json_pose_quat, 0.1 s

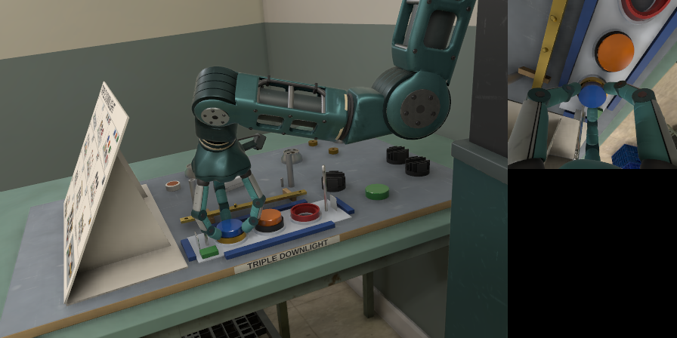R 202 344 868, 0 0 -100, -100 -8 0, 42, tips 0 -29 152, 25 14 152, -26 15 152. Base. Camera -470 389 1219, 92 -13 -36, -19 -98 -11
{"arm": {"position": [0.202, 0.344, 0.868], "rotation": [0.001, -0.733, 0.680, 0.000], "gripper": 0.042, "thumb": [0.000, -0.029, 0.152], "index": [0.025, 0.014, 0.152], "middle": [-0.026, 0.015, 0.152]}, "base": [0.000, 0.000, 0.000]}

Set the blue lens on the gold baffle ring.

{"arm": {"position": [0.202, 0.344, 0.869], "gripper": 0.046, "thumb": [0.000, -0.032, 0.152], "index": [0.028, 0.016, 0.152], "middle": [-0.028, 0.016, 0.152]}}
